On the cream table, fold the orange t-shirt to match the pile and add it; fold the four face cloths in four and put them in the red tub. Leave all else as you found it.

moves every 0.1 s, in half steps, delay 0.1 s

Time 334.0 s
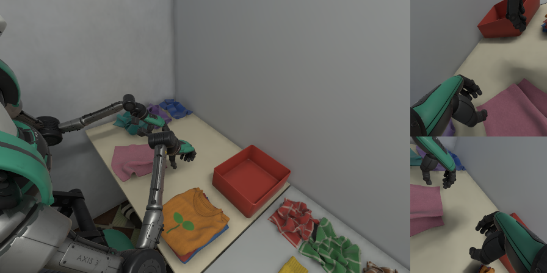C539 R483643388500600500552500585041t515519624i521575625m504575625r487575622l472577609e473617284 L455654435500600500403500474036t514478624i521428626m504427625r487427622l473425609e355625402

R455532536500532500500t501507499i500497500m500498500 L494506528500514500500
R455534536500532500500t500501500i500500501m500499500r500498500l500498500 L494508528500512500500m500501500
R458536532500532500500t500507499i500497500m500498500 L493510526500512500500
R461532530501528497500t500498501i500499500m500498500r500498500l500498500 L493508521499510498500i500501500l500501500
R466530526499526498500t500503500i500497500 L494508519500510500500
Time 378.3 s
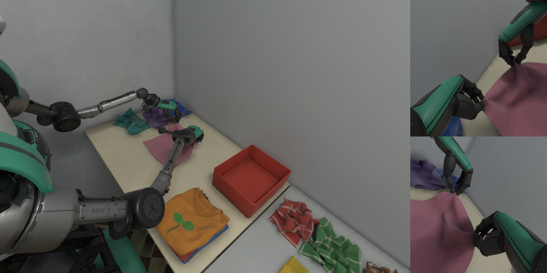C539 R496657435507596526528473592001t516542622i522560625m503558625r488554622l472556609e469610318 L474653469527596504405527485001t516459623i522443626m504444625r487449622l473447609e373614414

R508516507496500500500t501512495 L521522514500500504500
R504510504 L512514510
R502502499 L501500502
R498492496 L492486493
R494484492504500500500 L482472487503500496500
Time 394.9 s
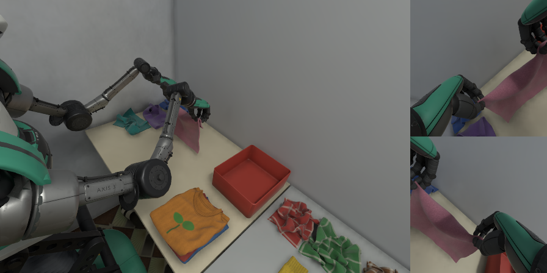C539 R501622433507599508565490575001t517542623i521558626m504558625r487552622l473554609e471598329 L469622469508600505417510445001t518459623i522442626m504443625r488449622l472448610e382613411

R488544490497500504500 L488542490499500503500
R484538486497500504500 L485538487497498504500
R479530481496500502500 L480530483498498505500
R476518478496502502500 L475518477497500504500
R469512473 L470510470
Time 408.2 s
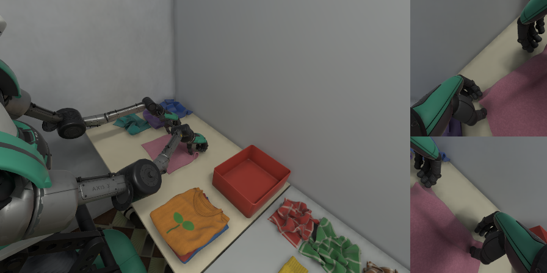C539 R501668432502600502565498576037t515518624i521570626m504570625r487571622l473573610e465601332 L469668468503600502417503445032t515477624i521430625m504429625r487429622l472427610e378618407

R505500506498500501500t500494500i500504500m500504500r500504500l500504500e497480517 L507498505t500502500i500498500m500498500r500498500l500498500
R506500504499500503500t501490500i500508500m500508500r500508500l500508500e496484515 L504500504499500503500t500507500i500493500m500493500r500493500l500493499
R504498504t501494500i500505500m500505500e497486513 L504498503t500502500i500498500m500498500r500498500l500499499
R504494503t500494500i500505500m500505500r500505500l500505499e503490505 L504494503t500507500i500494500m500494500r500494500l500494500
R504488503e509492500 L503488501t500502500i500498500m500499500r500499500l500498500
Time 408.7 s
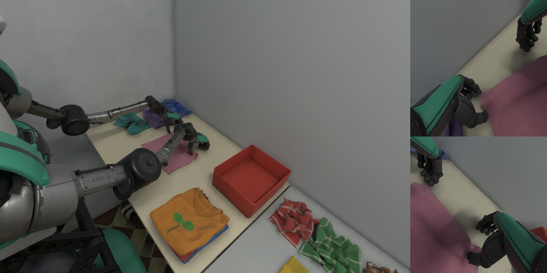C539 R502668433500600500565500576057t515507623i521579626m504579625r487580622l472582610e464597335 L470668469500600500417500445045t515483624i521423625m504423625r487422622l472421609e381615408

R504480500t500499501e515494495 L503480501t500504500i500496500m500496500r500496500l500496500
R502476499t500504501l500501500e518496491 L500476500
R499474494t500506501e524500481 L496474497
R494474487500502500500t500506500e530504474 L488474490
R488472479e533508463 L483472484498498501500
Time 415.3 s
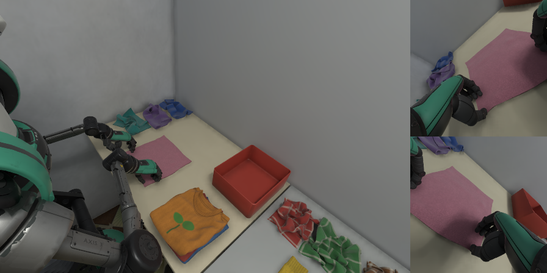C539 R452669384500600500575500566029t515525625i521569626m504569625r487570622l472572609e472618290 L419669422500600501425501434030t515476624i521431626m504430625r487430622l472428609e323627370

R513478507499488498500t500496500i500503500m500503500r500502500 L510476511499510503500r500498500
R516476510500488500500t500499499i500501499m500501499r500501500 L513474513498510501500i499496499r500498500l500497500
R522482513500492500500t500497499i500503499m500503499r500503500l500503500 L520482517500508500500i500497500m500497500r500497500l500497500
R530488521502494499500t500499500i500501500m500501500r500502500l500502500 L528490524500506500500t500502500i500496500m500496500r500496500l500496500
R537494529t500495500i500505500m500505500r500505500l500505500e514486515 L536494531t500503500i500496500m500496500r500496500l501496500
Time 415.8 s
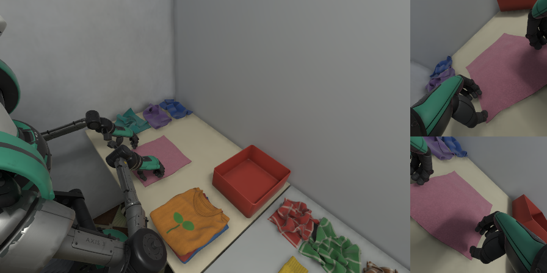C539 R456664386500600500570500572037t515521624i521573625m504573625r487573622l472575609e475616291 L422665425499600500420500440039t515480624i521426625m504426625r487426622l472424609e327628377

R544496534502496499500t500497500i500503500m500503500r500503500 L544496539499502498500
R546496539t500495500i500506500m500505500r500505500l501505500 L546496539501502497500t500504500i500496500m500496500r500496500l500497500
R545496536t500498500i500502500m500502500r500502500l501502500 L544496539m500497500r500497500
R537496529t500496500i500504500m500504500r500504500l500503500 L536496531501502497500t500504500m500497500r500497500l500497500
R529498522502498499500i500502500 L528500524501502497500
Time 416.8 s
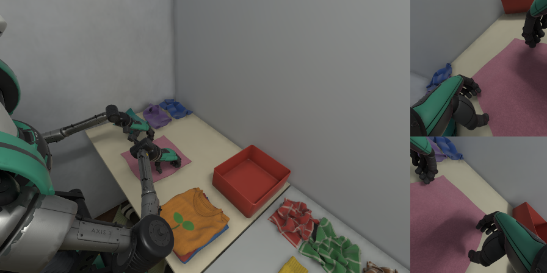C539 R470666398501600501567498574052t514513624i521580626m504580625r487581622l473583609e477613296 L436666437501600500418501442052t515487624i521421625m504420625r487420622l473417609e340630387

R501514502 L501512502
L500506500
L500502500
hold
hold
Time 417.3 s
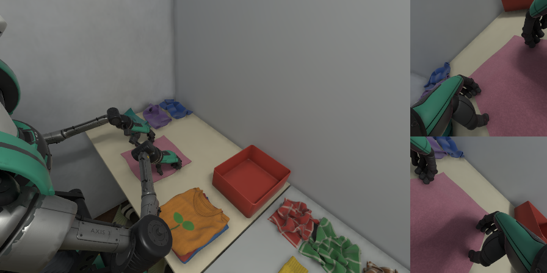C539 R470668398501600501567498574052t514513624i521580626m504580625r487581622l473583609e476613297 L437669437501600501418501442052t515487624i521421625m504420625r487420622l473417609e340630387

R500502500 L500500500
R500504500 L500504500
R500508500 L500508500
R500508500 L500508500
R500508500 L500508500
R499508498t501500500 L500510500i500499500
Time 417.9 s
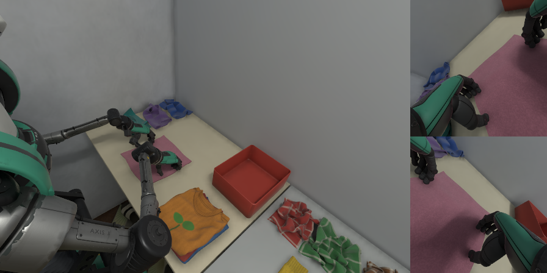C539 R470669398501600502567498574052t514513624i521580626m504580625r487581622l473583609e476614297 L437670437501600501418501442052t515487624i521421625m504420625r487420622l473417609e341630386

Li500499501
R500510500t501500501 Lm500499501
Lt501499501
Li500498500
hold
Rt502500500
hold
Rt501502500i500498500m500498500r500498500l500498500 Lt501497500i500501500m500501500r500502500l500502500
R500508500t501507500i500496500r500494500l500494500 Lt501494499i500503500m500502500r500506500l500506500
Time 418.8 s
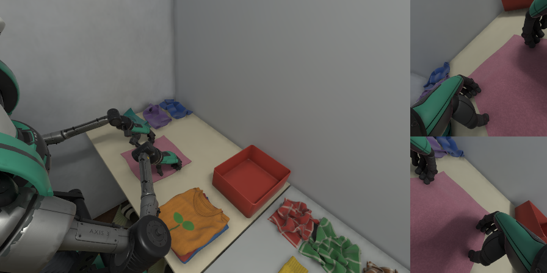C539 R470669398501600501567498574052t514513624i521580626m504580625r487581622l473583609e476614297 L437670437501600501418501442052t514487625i521420625m504420625r487420622l473417609e341630386

Rt501514498i500492499m500496499 L500508500t501486498i500507499m500504499
Rt502520497i500490499m500495500r500495500l500495500 Lt502480497i500511499m500506499l500505500
Rt502518497i500491499m500494500r500496500l500496500 Li500510499m500506499r500504500l500504500
Rt501509499m500495500r500495500l500495500 Lt501491499m500505500r500505500l500505500
R499508498t500501500m500496500r500495500l500495500 Lt500498500i500504500m500504500r500506500l500505500
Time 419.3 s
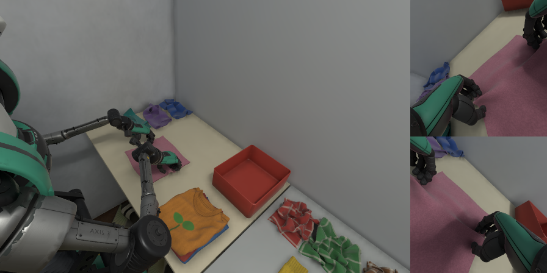C539 R471670399501600502567498574023t516533622i521569625m504573624r487572622l472574609e476614297 L437670437501600501418502442024t516467622i521430624m504427624r487428622l473426609e341630386

Rt499496501i500499500m500499500r500498500l500498500 L497508499t499503501i500501500m500502501r500502500l500502500
Rt499490502i500503501m500501501r500502500l500502500 Lt499509502i500497501m500499501r500498500l500498500
Rt499487502i500505501m500503501r500505500l500505500 Lt499513502i500495501m500497501r500495500l500495500
Rt499488502i500506501 Lt499513502i500494501r500495500
R501510497t500489502m500503501 Lt500511501i500494501m500496501l500497500
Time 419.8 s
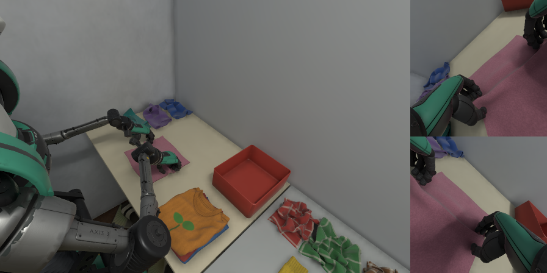C539 R470669398501600502567498574033t515524623i521572625m504573625r487574622l472576609e476614297 L437670437502600501418502442033t515476624i521429625m504428625r487426622l473424609e340630386

Rt500491501i500504500 Lt500509501
R501510497t500491501i500503500 Lt500508501i500496501
Rt500497501i500499500m500499501r500498500l500498500 Lt500502500i501500500m500501500r500502500l500502500
R499508498t500505500i500496500m500499500r500494500l500494500 Lt501494500i500503500r500507500l500506500
Rt501513498i500493499m500497499 L498508501t501486498i500507499m500503500
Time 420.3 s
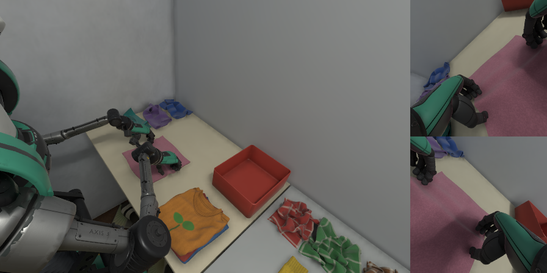C539 R470669398501600502567498574038t515520624i521574625m504573625r487572622l472574609e476614297 L437670437502600501418502442040t515481624i521426626m504426625r487427622l472425609e341630386

Rt502519496i500491498m500496499 Lt502480496i499510498m500505499
Rt502517496i500492498m500496499r500498500l500498500 Lt501482496i500510498m500505499r500502500l500503500
R502508499i500494499m500496500r500498500l500498500 Li500507498m500505499r500503500l500504500
Rt500502500i500497500r500497500l500497500 L497508499t500499500i500503500m500503500r500504500l500504500
Rt499496502i500499501r500496500l500497500 Lt500504502r500504500l500504500
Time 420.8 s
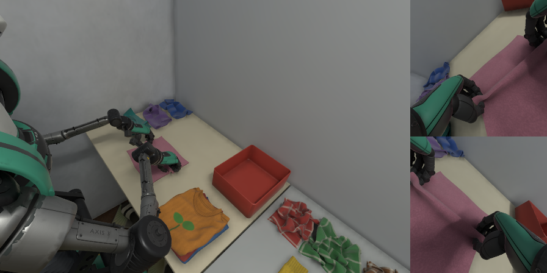C539 R471670398501600502567498574012t517539621i521564624m504568624r487567622l472569609e476614297 L437670437502600501418502442011t516461621i521437623m504433624r487434622l472432609e341630386

R499508498t499494502i500500501l500497500 Lt499506502i500499501m500500501r500503500l500503500
Rt499494502i500501501m500500501r500497500l500497500 L497508499t499506502r500502500
R499510498t499495502 Lt499505502i500499501r500502500l500502500
Rt499495502 L500510500t500505502
Rr500499500 Lt500504501i500498501m500500501
Rt499495501i500502501r500501500l500501500 Lt500505501r500499500l500499500
R499510498t499493502i500503501m500501501r500504500l500504500 L497510499t500506501i500496501m500498501r500495500l500495500
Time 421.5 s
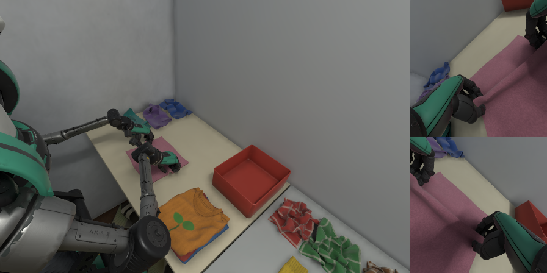C539 R471670398501600502567497574017t516534623i521564625m504567624r487563622l472565609e476614297 L437670437502600501418502442017t515467623i521437624m504434625r487438622l472436609e341630386

Rt499491502i500504501r500506500l500506500 Lt500507501i500495501r500493500l500493500
Rt500491501 Lt500507501i500495501
Rt500491501i500504500m500501501 L498508501t500507501i500494501m500498501
R501510497t500491501m500502501 Lt500507501
Rt500492501i500503500 Li500495501m500498501
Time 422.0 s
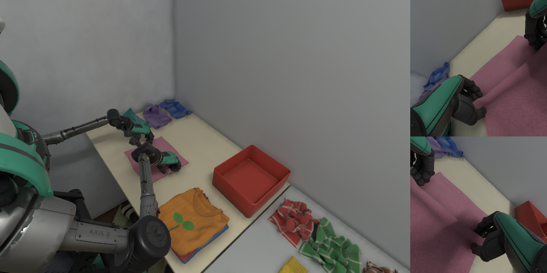C539 R470669398501600502567498574025t515528624i521568625m504567625r487569622l472571609e476614297 L437670437502600501418502442026t515473624i521433625m504433625r487431622l472429609e341630386

Rt500497501i500499500m500499500r500498500l500498500 Lt500503501i500498501r500503500l500502500
R499508498t500505500i500497500r500494500l500494500 Lt500494499i500503500m500501500r500506500l500506500
Rt501513497i500494499m500497499 Lt501486497i500507498m500503499
R500510500t502518495i500491498m500496499 Lt502481495i500509498m500505499
Rt502515495m500495499r500498500l501498500 Li500508498r500502500l500502500
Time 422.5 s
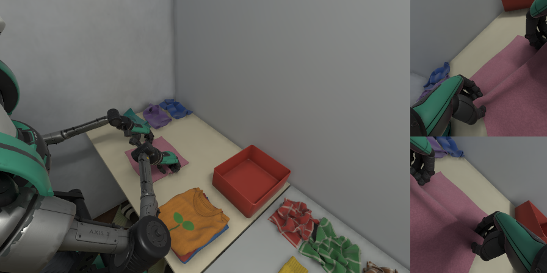C539 R470670398501600502567498574012t516537622i521563624m504565624r487563622l472565609e476614297 L437670437502600501418502442012t516463622i521438624m504435624r487437622l472435609e341630386

Ri500494499l501498500 Lm500503500r500502500l500502500
Rt500506499m500497500r500498500 Lt500494499i500505499m500503500r500503500l500503500
R498508496i499495499m500497500l500498500 L497508499i500506499
Rt500506498i499494498r500498500l500498500 Lt500494498m500503500r500502500l500502500
R501510497t500507497i500493498m500496499r500497500l500497500 L499510498t500493497i499507498r500503500l500503500
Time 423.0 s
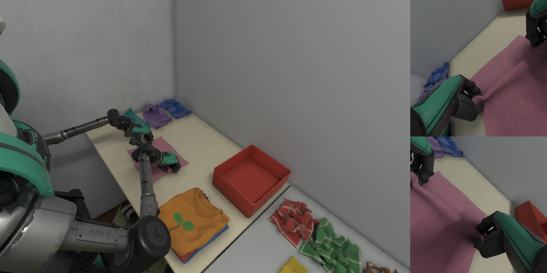C539 R470670398501600502567497574005t517542621i521562624m504563624r487561622l473562609e476614297 L437670437502600501418502442004t517459621i521440624m504439624r487440622l472438609e341630386

R501510497i500493498 Lt500492497i499507498m500503499
Rt500507498
L497508499i500507498
hold
Rt500508497i500493498m500496499 L497510499m500503500
Rl500499500 Li500508498r500501500
Rr500499500 Ll501501500
Lt500491497
Ri499492498 Lm500503499r500501500
L497508499i499508498l500501500
Rm501496499
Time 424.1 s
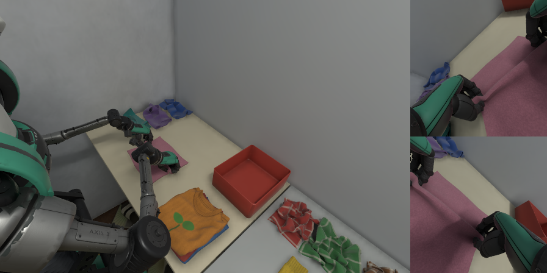C539 R470670399501600502567497574004t517542621i521561625m504560624r487557622l473559609e476614296 L437670437502600501418502442003t516459622i520440625m504441624r487444622l473442609e341630386

hold
Rt500509497 Lt501490496i500509497m501504499
Rr500499500l500499500 Lr500501500
Ri500492498
Lm500503499l500501500
Rm500496499
Ri500491497
R501506497 L497504499
R501498497t500510496m500496499 L497496499
R502484499497502499500 L500482500
R503468501 L501466502
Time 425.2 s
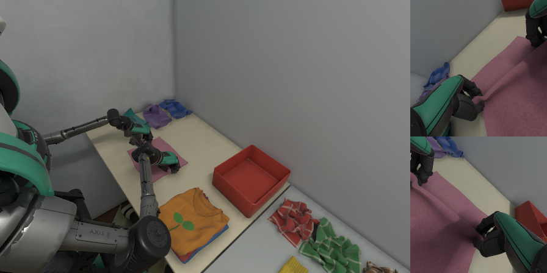C539 R471669398501600502567498574003t517542622i521560625m504559624r487556622l473558609e476614296 L437669437501600501418501442003t517459622i521440625m504442624r487445622l473443609e341630386

R501454502m500496499r500499500l500499500 L501452502m500503499
R503448501 L501448502502500499500t500489496
R504448503 L503446501
R504448504 L504446503
R509446509501500497500 L508444507501500497500
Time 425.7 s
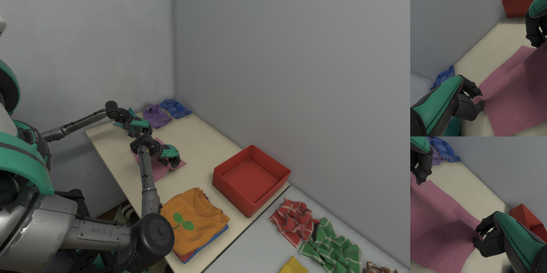C539 R471658399502600501568498573003t517542622i521560625m504559625r487555622l472557609e478611298 L437657437502600502418502442002t516459622i521440625m504442624r487445622l473443609e342630389

R516440514503500496500e516478514 L515442513503500496500i499510497m500503499r500501500
R525438523504500496500e518474518 L524440522503500496500
R533438530504500496500 L532438529504500496500l500501500
R537450533504500496500 L537450533504500494500i500510497
R539462534506500495500 L539464534504500494500m500503499
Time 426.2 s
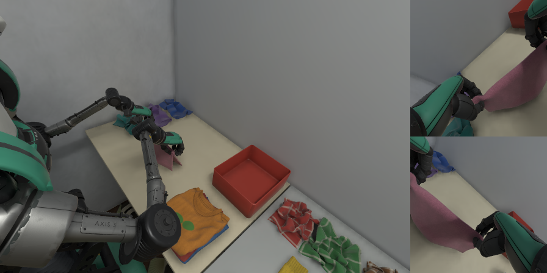C539 R477643404505600504568494573003t517542622i521560625m504559625r487555622l472557609e482606302 L443642442505600504419506442002t516459622i520440625m504443625r487446622l473444609e350628396

R542480535506500495500 L543480537504500494500
R546492538i499491497 L545492540504500494500t501488496
R550502542503500496500 L548500543504500496500
R552502546504500496500 L550502547504500496500i500511497r500501500
R551502544504500496500 L550502547504500496500m500504498l500501500
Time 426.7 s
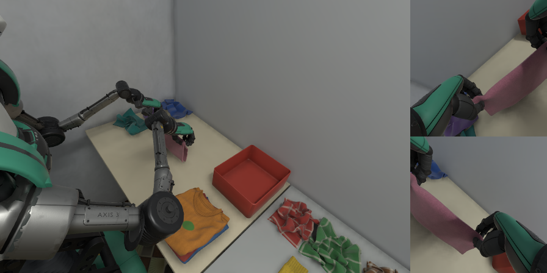C539 R488639414509599507567489573002t517542622i521560625m504559625r487555622l472557609e481603309 L455639452509599507419511443002t516458622i521440625m504443625r487446622l473444609e361625402

R546502539505500497500e499484525 L546504542504500494500t500488495
R536504531505500497500 L536504531t500487495m500505498r500501500
R526506521504500496500 L524506522504500494500
R512516510504500496500 L513516512
R504526503506500495500 L502526504504500496500i499512496l500501500
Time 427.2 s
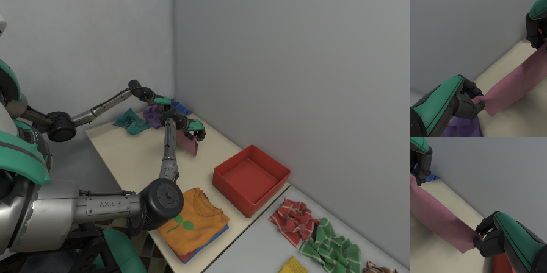C539 R498640422511599511567485573002t517542622i521560625m504559625r487555622l472557609e481601314 L464640461513599509419516443002t517459623i522440626m504444625r487448622l472445609e367622405

R499538498 L497538499504500496500
R498540496504500496500 L496540497504500496500
R494534492504500496500 L493534495503498496500
R489526487504500496500 L487524488504500494500
R479516479504500496500 L479516479504500494500
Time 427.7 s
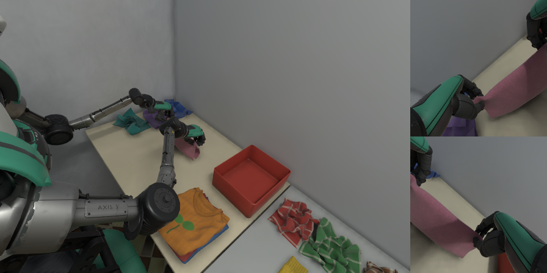C539 R498649422515598514566479572002t517542622i521560625m504559625r487555622l472557609e479605311 L464649461516598512420520443002t517459623i522441626m504444625r487448622l472446609e363625401

R469512473504500496500 L469514473504500494500
R464512469506500495500 L465512470504500496500
R464514469506500495500e501516466 L462514470504500496500
R464518469506500495500 L464516469505500493500
R467520470506500495500 L467520470505500493500
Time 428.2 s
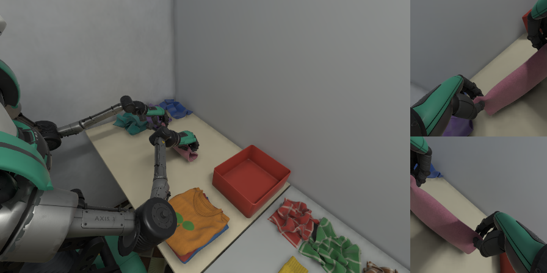C539 R490653415519596519565473571002t517542622i521560625m504559625r487555622l472557609e478610303 L456652454521596516421526444001t517458623i522440626m504444625r487448622l472446609e352629393

R467520470506500495500 L467520470505500493500
R465522470506500495500 L465520470505500493500
R468522471506500495500 L466522472505500493500
R471522472507500492500 L469524473507500492500
R472522476507500492500 L472522476506500490500
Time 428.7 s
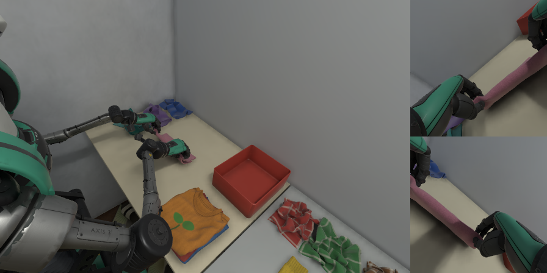C539 R482658408524594525564466569002t517542621i521560625m504559625r487555622l472557609e475615295 L448657447528594520424534446001t517458623i522440626m504443625r487448622l472446609e340631384

R472524476509500491500e491512478 L475524477506500490500
R476524478510500493500 L476522478506500490500
R478522478509500491500 L476524478506502490500
R479522481507500492500 L478522482506502490500
R480520483507500492500 L480520483506500490500
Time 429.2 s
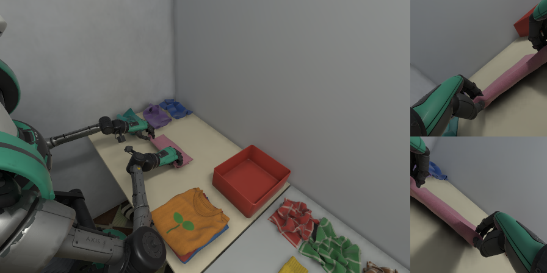C539 R476663403531590532561456566002t517542621i521560625m504559625r487555622l472557609e472618290 L442663441536590525427544448001t517458622i522440626m503443625r487448622l472446609e332630375

R485516487506500495500 L485514487505500493500
R491510491505500497500 L491510491504500496500
R496506496
R499502498502500499500 L499502498
hold
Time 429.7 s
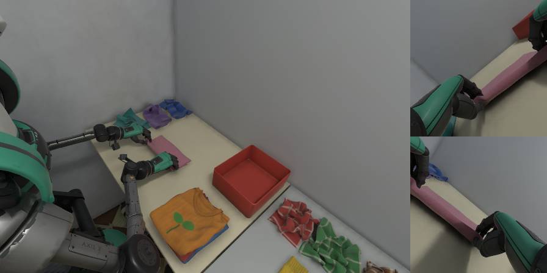C539 R473666400534587536559451564002t517542621i521560625m504559625r487555622l472557609e471619288 L439666439540587529429549450001t517458622i522440626m503443625r487448622l472446609e329630371

hold
R499496498504500496500 L497496499504500494500
R496492497509500491500 L496494497508500489500
R493488495515500486500 L495490494512500483500
R492484493520500481500 L494486492515500477500
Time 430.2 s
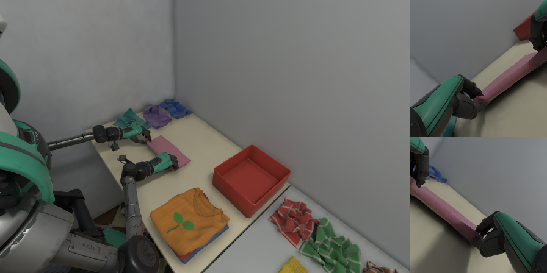C539 R473665400537584539557446562002t517543621i521560625m504559625r487555622l472557609e470620287 L439665439544584531431554451001t517458622i522440626m503443625r487448622l472446609e328629369

R491484491523498479500 L491484491518500473500
R489484492523498479500 L489484492519500475500
R489486492522498480500 L489486492518500478500
R489486492521500483500e496502500 L488488490514500479500
R488486490519500484500 L488488490514500479500
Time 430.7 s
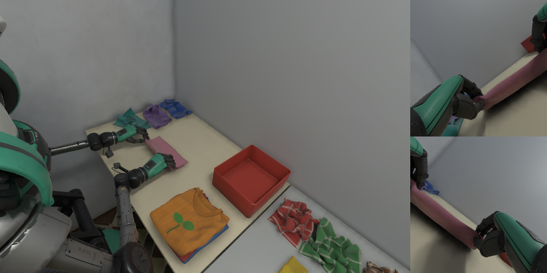C539 R471660399550568554545426550002t517543621i521560625m504559625r487555622l472557609e467622284 L437661437560568543444573461001t517458622i522440626m503443625r487448622l472446609e326628361

R486486489517500485500 L487486488514500479500
R487490488515500486500 L487488488513500482500
R487490488513500487500 L488490490510500484500
R489492492511500490500 L492492493507500487500
R493494495507500492500 L493496495505500493500
